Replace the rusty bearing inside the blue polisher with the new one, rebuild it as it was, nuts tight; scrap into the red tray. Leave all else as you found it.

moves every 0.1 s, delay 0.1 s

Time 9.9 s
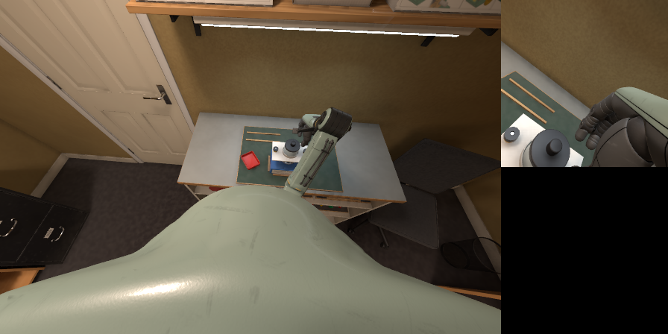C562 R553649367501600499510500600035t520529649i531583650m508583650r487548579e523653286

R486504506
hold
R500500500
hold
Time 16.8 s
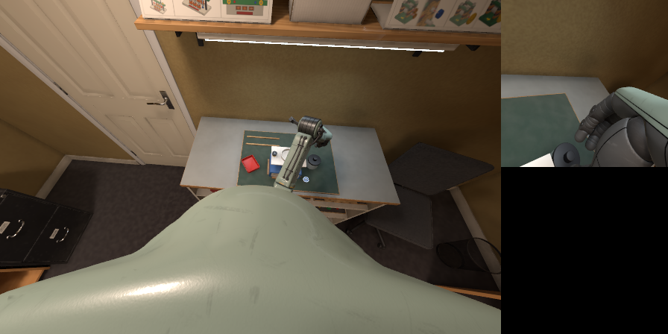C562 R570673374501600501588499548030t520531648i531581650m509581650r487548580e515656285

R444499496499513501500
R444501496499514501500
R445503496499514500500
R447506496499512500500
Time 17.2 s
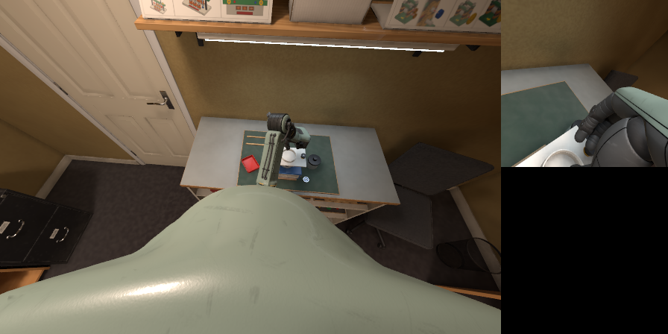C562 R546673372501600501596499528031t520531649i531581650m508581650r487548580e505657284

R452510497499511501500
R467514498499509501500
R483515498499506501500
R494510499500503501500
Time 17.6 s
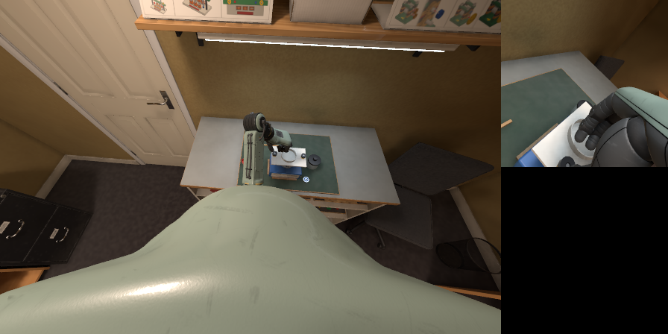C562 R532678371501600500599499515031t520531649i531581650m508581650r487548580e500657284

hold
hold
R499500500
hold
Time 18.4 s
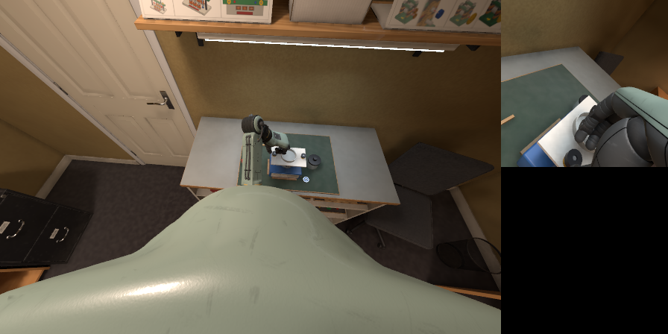C562 R531683371500600500599500514030t520531649i531580650m508581649r487548580e499658283

R499511501t500508500i500494500m500492500
R500506501t500504500i500496500m500495500
R500503500t500504500i500501500m500495500
Rt500502499i499498499m500499499r500500499
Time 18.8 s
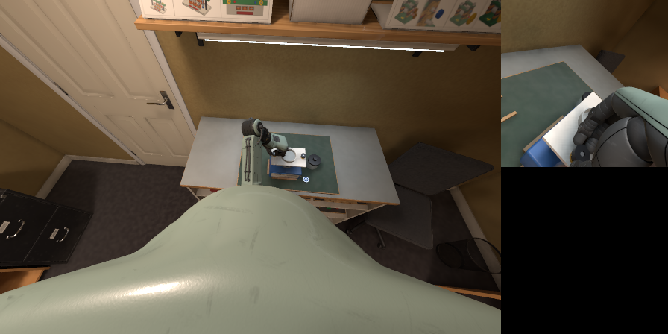C562 R531686371501600501599499514020t520536649i531575650m508575650r487548580e499658282

Rt501509498i499495499m499497499r500500497
Rt501514496i499492498m499494497r500500496
Ri499492498r500500496
R500500499499498500500t502516495i499491497m500493497r500500497
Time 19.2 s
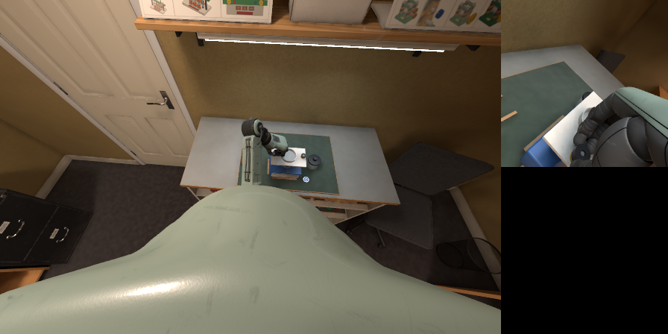C562 R531686371500600501599499514017t519538648i531574650m508574649r487548576e499658282

R500500499499485500500t502514496i499492498r500500497
R500500500500471500500t502516495i498491497m500493497r500500497
R500500499501463500500t501518494i498491497m500492497r500501497
R500500499501461500500t501522492i498489496m500490496r500501497
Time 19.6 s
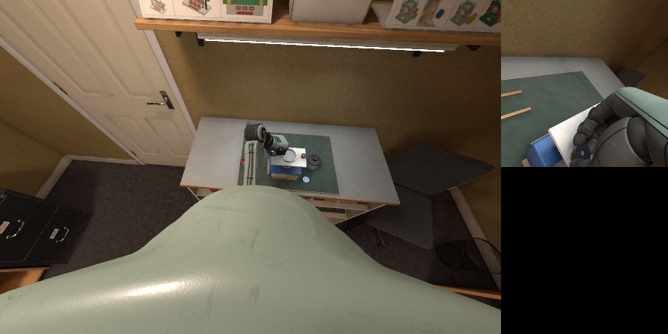C562 R530686371500600500587500550016t521539648i531574650m508574649r487549572e500661273

R501500500500463500500r500501497
R501500500500464500500i498488496r500501497
R500500500500465501500
R500499501501466501500r500501498
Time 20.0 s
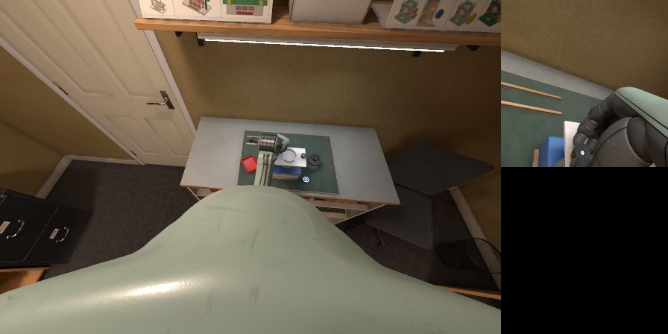C562 R531686371500600499548500588015t521539648i531573650m508574649r486550568e503663266

R500499501501466500500
R500500500500466500500
R500500501500465500500
R500499501500464500500
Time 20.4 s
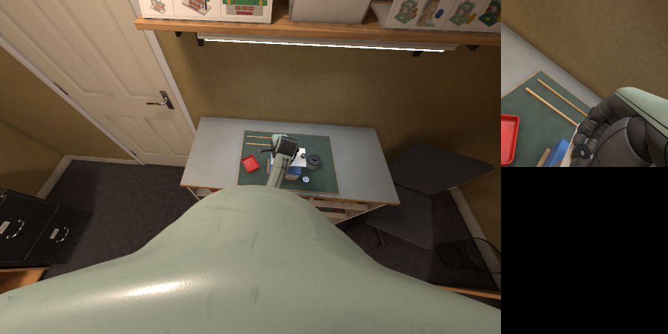C562 R531686371501600500497500600015t520539648i531573649m508574649r486551567e507662268

R500499501500463501500
R500500501500462501500
R500500501500459500500
R500499501499458500500t500513496i499494498m500494498
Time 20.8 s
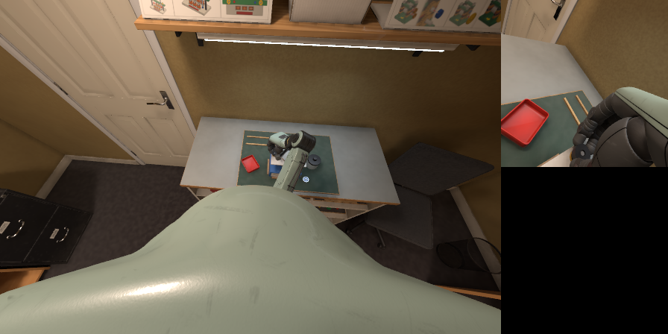C562 R531686371501600501442500581015t520539648i531573649m508574649r486551567e515658278

R500499501499460500500t500502500i500499500m500499500
R499499501499473500500t500499500i500501500m500501500
R499500500499504500500
R499500499499529500500i500501500m500502500
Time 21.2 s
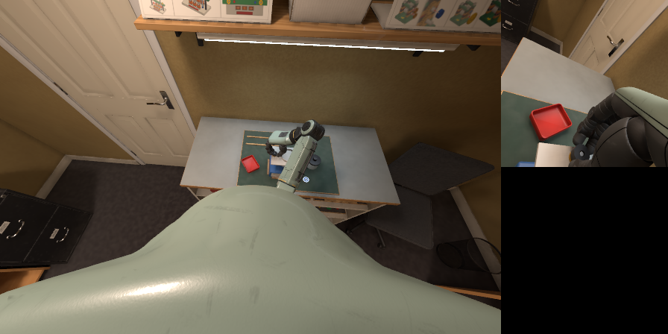C562 R531686371500600500419500559020t521536648i532575650m508574649r486551567e519654285

R499500499500540500500t499500500i500501500
R499500499500542500500i499501500m500502500
R499500500500541500500
R499501501500539500500t501500499
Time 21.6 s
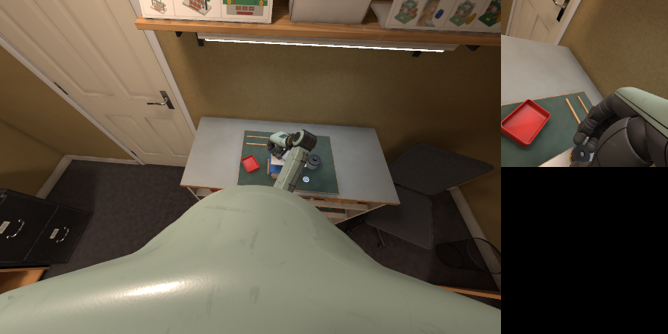C562 R531685371500600499468500595022t520535649i531576650m508577649r486551567e511660273

R499501500501537499500
R499500499501536499500m500499500
R499500499500535499500t501501500
R499500500500534499500
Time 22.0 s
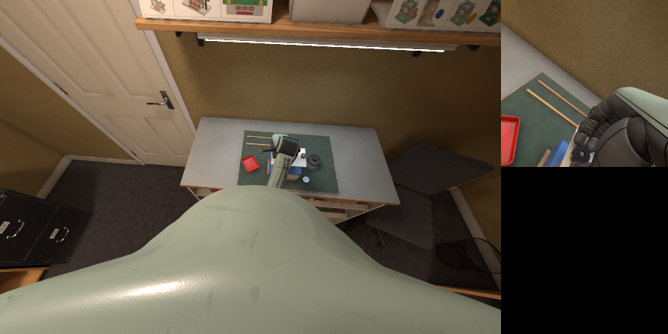C562 R531685371500600500522500598022t520535648i531576650m508577649r486551567e505663266

R500500501500534500500t500501500
R500501500500534500500
R499501500499535499500
R499500500499537499500
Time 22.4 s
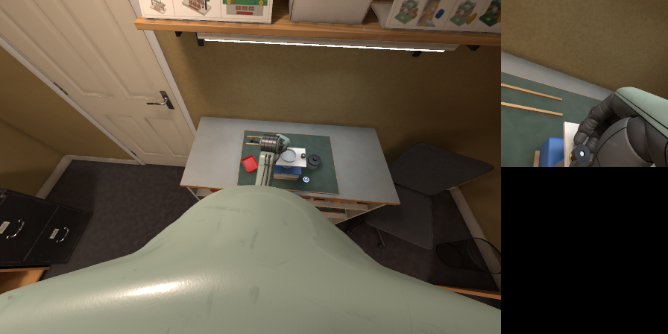C562 R530686371500600500568500573022t520536648i531576650m508576649r486551567e502662268

R499500501500538500500t499498501m500501501r500499503
R500500501500538500500m500497501r500497513
R500500500499536500500t499499500m500499500r500498512
R499500500499517500500t501510498i499495499m500495498r500500506
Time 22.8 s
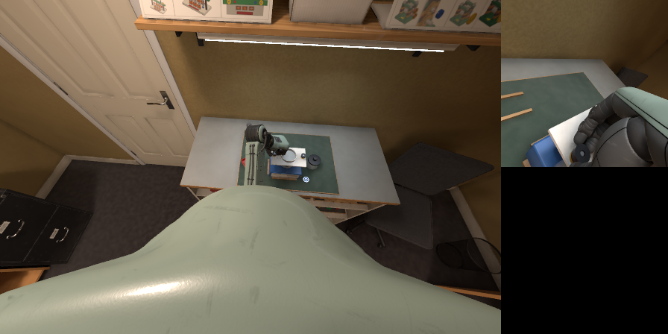C562 R531686371500600501597500525023t520534649i531576650m508576650r487548578e500659279

R499500500499487500500t502520494i499491497m499492495r500501497
R500500499499468500500t502523492i498489496m499489495
R500499499500462500500t502520493r500500497
R500499499500462500500t501520493i498489497m500489496r500500497
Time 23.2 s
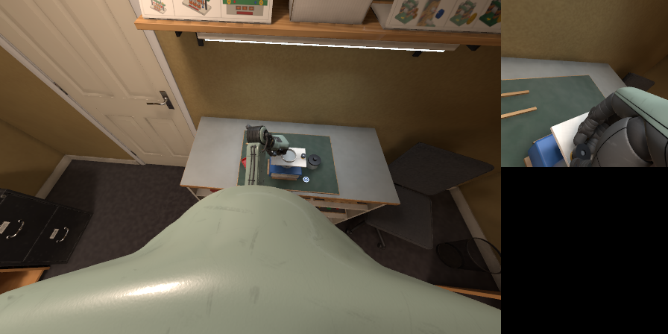C562 R530686371500600499582500557016t521539647i530574649m507575649r487549575e501661272

R501499500501463500500r500500497
R501499500501464500500r500501497
R500499500501465500500m500490496r500501497
R500499500500466500500
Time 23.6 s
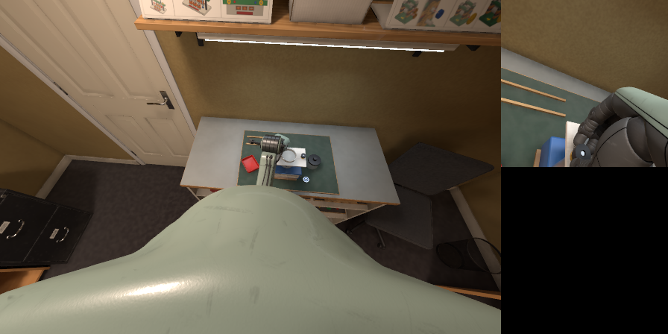C562 R531686371501600500540500591016t520539647i530573649m507574649r487550571e503663265

R501499500500466500500r500501497
R501499500500466501500
R500499500500465501500
R500499501500464500500t500521493r500501499
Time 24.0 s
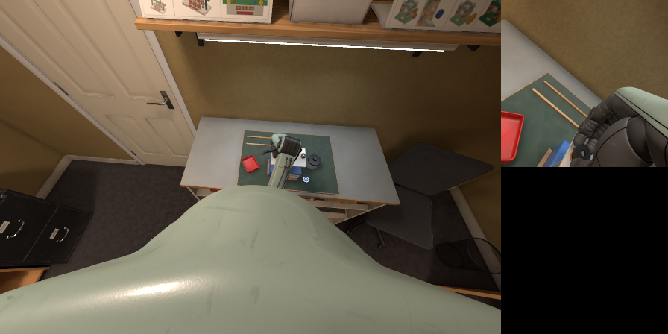C562 R531686371500600500489500599016t520539647i530573649m507574649r486551568e508662269

R500499501500462500500
R500499501500460500500
R501499501499458500500t501517495i499492498m500492497
R501499501499459500500t500507498i500497499m500497499
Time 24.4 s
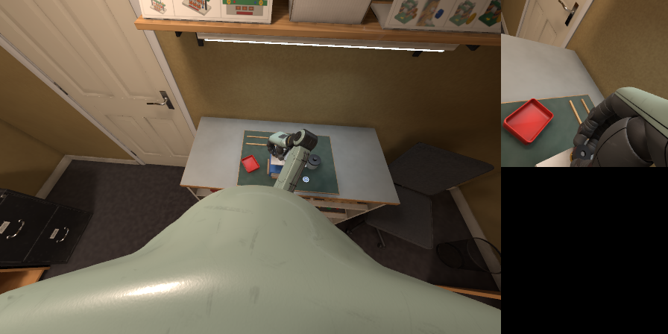C562 R531686371501600500434500575016t520538648i530573649m507574649r486552568e516657280

R500499501499463501500t501500500i500501500m500501500
R500499501499476501500t499500500
R500499500500491500500t499500500m500501500
Rt499500500i500501500m500501500
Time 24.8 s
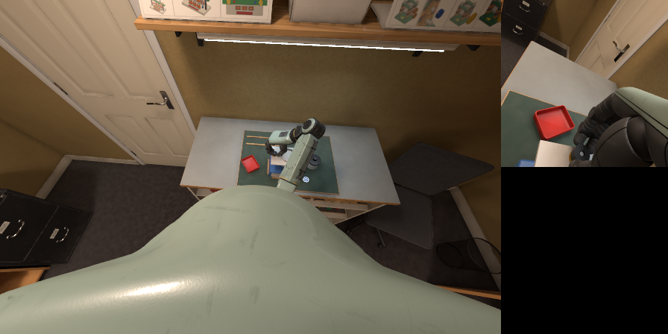C562 R531685371500600501411500546020t521536648i531575650m507576650r486552568e521653288

Rt499499500m500502500
R500500500499502500500t499500499
R500501501499515500500
R500501500500530500500
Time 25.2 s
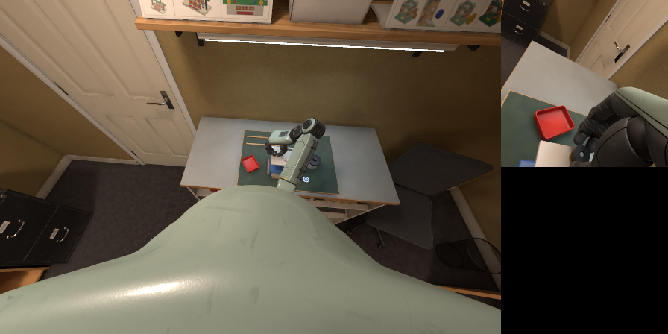C562 R531685371500600500416500555022t520535648i531576650m507577650r486552568e520654287

R499500499500539500500
R498500498500542500500
R499500499500541500500i499500499
R499500500501539499500t501501500
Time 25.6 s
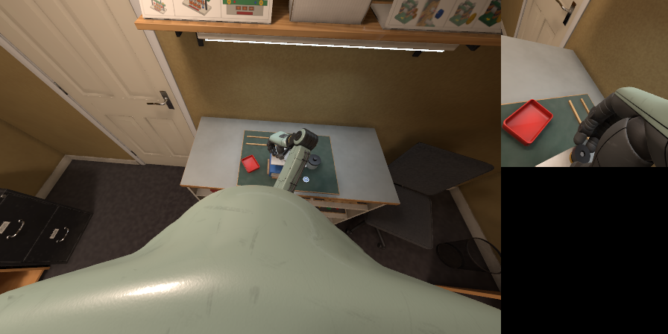C562 R531685371499600499463500593022t519535647i530576650m507578650r486552568e512660274

R499500501501537499500
R500501500500535499500
R500501500500534500500i501502501m501499500r500497512
R499500500500534500500t501506499i500499500m501497499r500497509
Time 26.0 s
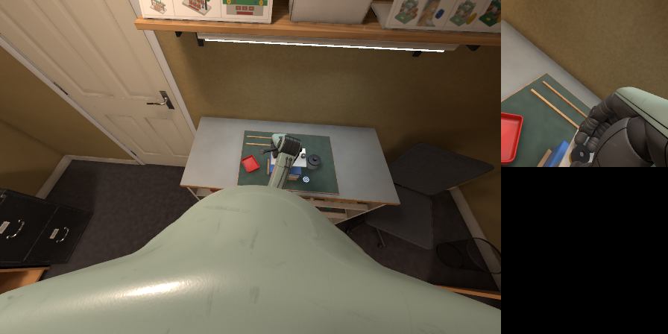C562 R531685371499600500517500599023t519535648i530577649m508577650r487550571e505662266

R499500500500534499500t501511498i500496499m500494498r500499503
R499501500500535499500t500498501i500501500m500502500r500500503
R499501501500535499500t500496502i501503501m500503501
R500501501499536499500t500495501i501504501
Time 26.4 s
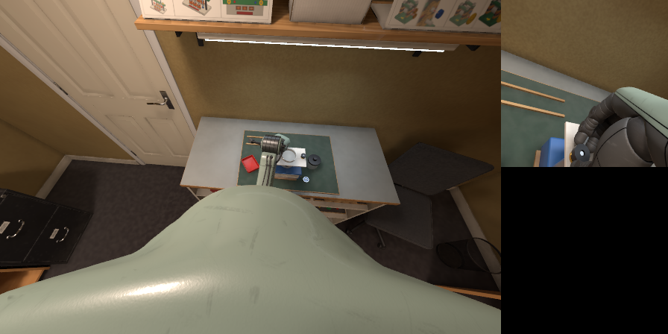C562 R531685371500600501564499577023t519535648i531577649m508578650r487549578e502662267

R500500501499537500500t500498500i500501500
R499500501499538500500t500504500i500498500m500498500r500500501
R499500500499537500500t500506500i500495500m500495500
R499500500499527500500m500494500
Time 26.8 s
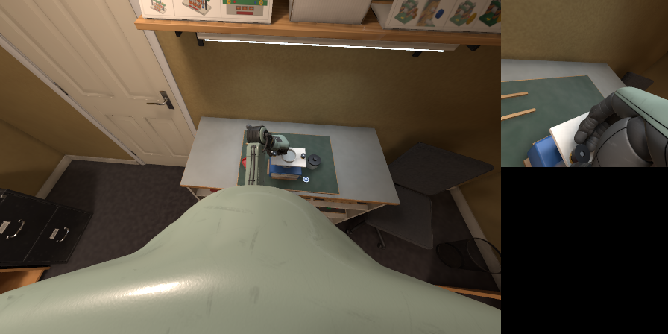C562 R531685371500600501595500530022t519536649i531576650m508577650r487549580e500660277

R500500500499500500500t500501500i500495500m500495500
R500500500499474500500t501507498i499498499m500496498r500500499
R500500499499463500500t502517495i499494498m499492496r500500496
R500500499500461500500t502526491i498491496m499489494
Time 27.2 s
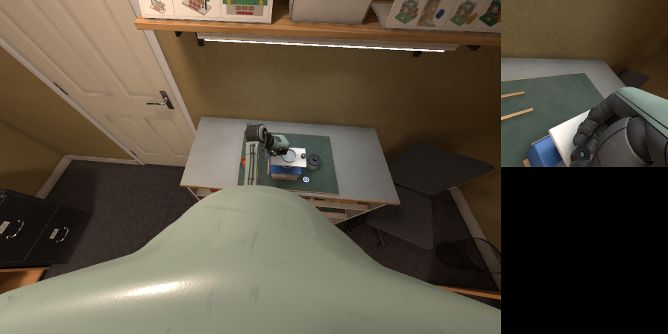C562 R530685371500600500585500552018t520537649i531574650m508575650r487549578e501661273

R500500499501463500500t501525491i498489496r500500496
R500500500501464500500t500525491m500488495r500500497
R501499500500465500500r500500497
R501499500500466500500r500501497
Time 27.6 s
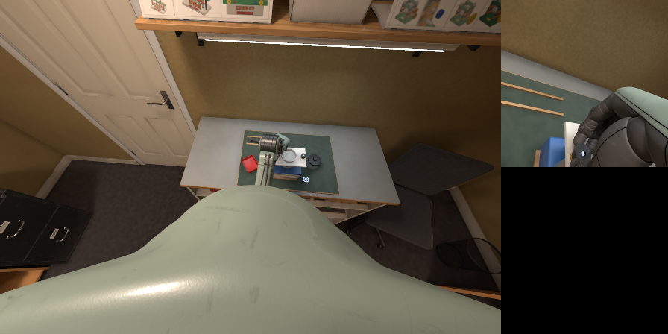C562 R530686371500600499545500589016t520539648i530573649m508575650r487549574e503663266

R501500500501466500500r500501497
R501499500501466500500
R501499501500465500500r500501497
R501499501499464501500
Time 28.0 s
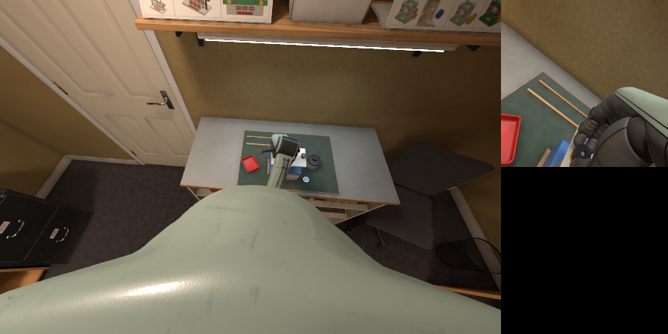C562 R531686371501600500494500600016t520539648i530573649m508575650r487550570e507662268

R501500501500463501500
R501500501500460500500r500501498
R501499501499458500500
R500499502499459501500t500512497i499495499m500493498r500501500
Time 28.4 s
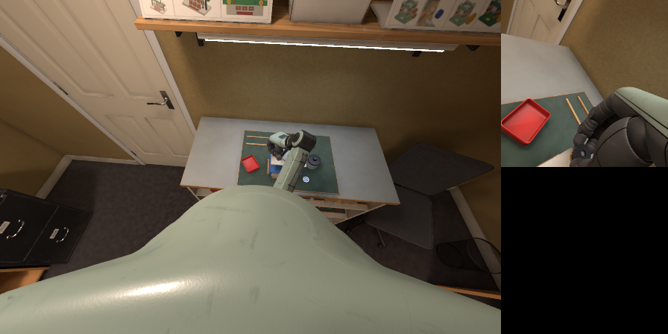C562 R531686371501600500439500579016t520539648i530573649m508575650r487551567e515658279

R500499502499460501500t500499500i500499500m500499500r500499501
R500499501i500501500m500501500
R500500501500510500500
R500500500500533500500t499501500i500501500m500502500
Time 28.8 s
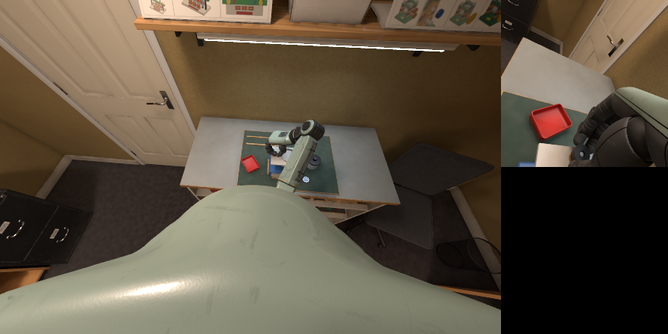C562 R531685371501600500421500561020t521536649i531575649m508576650r487550569e519655284

R499499498500541501500t499500500i500501500m500502500
R498500499500541500500t500499500i500502500m500502500
R499501500500540500500t500499499
R500501501500539500500m500501500
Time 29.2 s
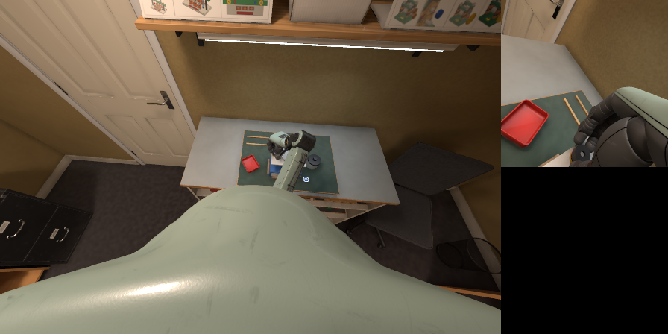C562 R531685371500600500471500596023t520535649i531577650m508578650r487550569e511661272

R499501500500537500500i500499500
R499500500500535499500
R499500500500534499500r500499502
R499500500500534500500t500499501i500501500r500499506
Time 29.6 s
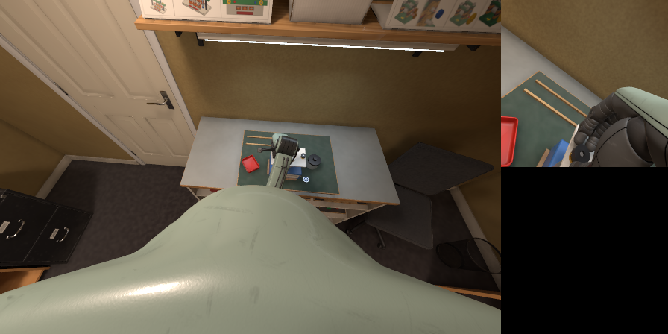C562 R531685371500600500525500597023t520535648i531576650m508578650r487550569e505663266

R500501500500534500500r500499506
R500501500500534499500
R499500500500535499500i500501500r500499503
R499500500499536500500r500499504
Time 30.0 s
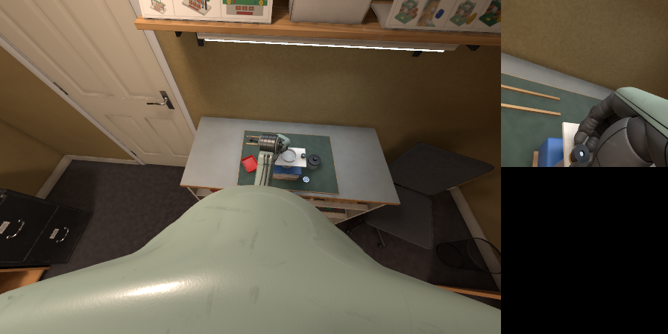C562 R531685371500600501570499571025t520534649i531577650m508578650r487549575e502662268

R499500501499538500500t500502500m500498500r500500504
R499501501499538500500t500506500i500496501m500495500r500500503
R499501501499536500500m500495500
R500500501499524500500t500501500i500495500m500495500
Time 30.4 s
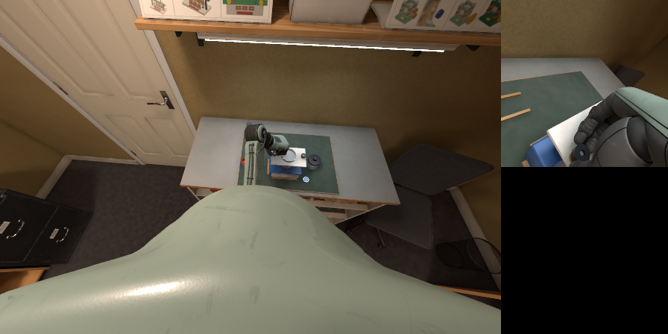C562 R531685371500600501598500522020t519536649i531575651m508576651r487548580e500659279

R500500500t501505499i500498499m500497499
Rt502516496i499494498m499493497r500501497
R499500499499500500500t503525492i498491497m499489495r500500496
Rt503528490i498489496m499487494
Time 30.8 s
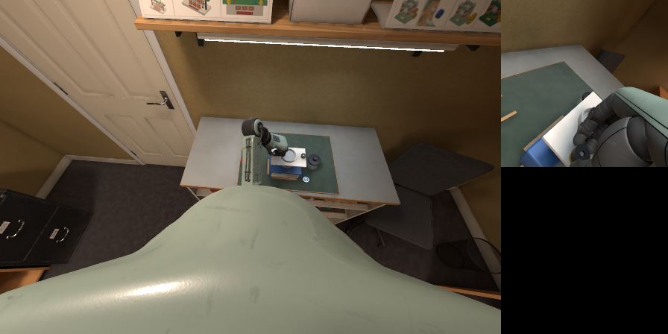C562 R530685371500600500599500514017t519538649i531574650m508575650r487549577e499658282

R500500500500499500500i498487496m499486494r500500497
R500500500500487500500r500500497
R500500499500473500500t503525491i498488496r500500497
R501500499500465500500t502520493i498490497m500489495r500501497
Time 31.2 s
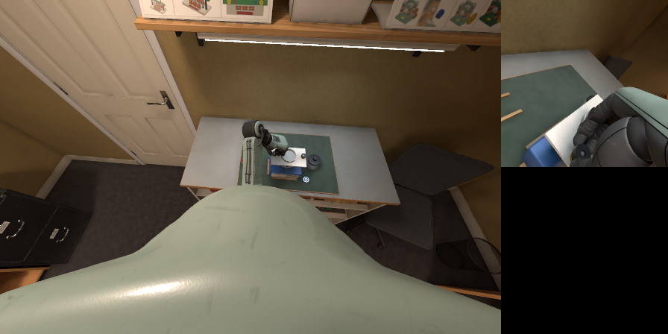C562 R530685371501600500594500534016t520539649i531574650m507575650r487548573e500660277

R501500499500462500500t502523493i498489497m500488495r500501497
R500500500500462500500t502526491i498488496m500487494r500501497
R500500500500463501500t502527490i498487495r500501497
R501500500501465501500
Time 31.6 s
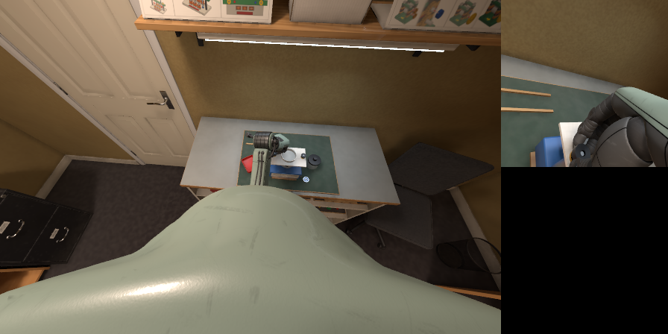C562 R530685371500600499561500580016t520538649i531573650m508574650r487550569e502662267

R501500500501466500500i498488496r500501498
R500499500500466500500
R500499500500466500500
R501500500500466500500
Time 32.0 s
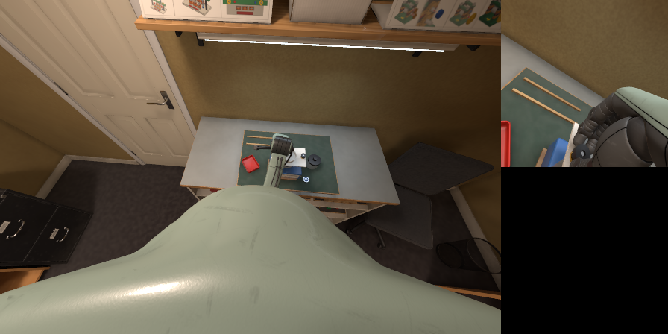C562 R531685371501600500513500599016t520538649i531573650m508574650r487551567e505662266

R501499500500465501500
R500499501500463501500
R500500501500461500500
R500499501500460500500
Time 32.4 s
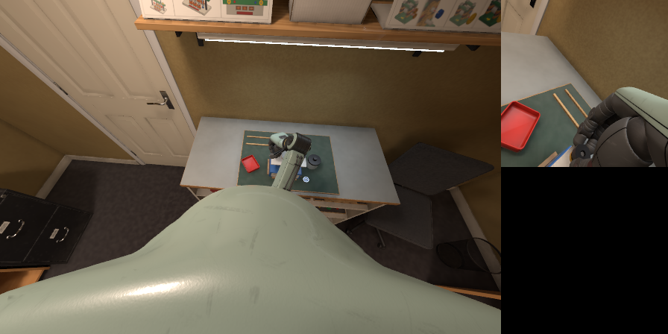C562 R531685371501600500458500591016t520538649i531573650m508574650r487551567e512660274

R500499501499459500500t501519494i499492497m500490496r500501500
R500500501499460500500t500506499i500497499m500497499r500501500
R500499501499468500500t500499500i500501500m500501500r500499500
R500499500499497500500r500499500
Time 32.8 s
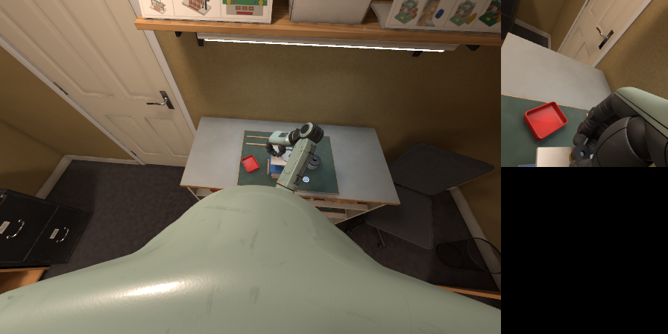C562 R531685371500600501416500554019t520536649i531574650m508575650r487551567e520654286

R499500500499525500500i499501500m500501500
R499500499500539500500t499500500m500501500
R499500499500542500500t500498500i500503500m500503500
R499500499500541500500i500504500m500503500
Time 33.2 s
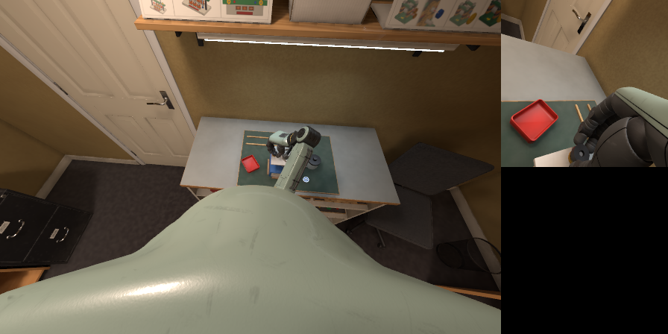C562 R531685371500600500451500587022t520535649i530576650m508577650r487551567e514659277

R499501500500539500500
R499501500501537500500i500501500r500499505
R499501500500536499500r500499506
R499500500500535499500i500499500r500499506
